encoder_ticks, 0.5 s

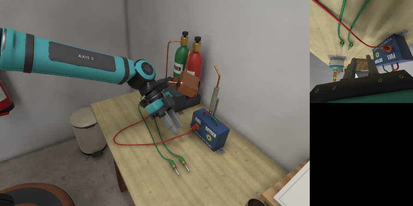R joints -2 3 111 -52 58 84, 723 -129 95, 29 -66 -69, 86 50 -12, 30. Camera 428 -493 542, 40 70 -60, 88 -48 2
2027,2081,3310,1452,2711,3008,30

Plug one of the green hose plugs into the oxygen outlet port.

2049,2125,3272,1491,2838,3196,30
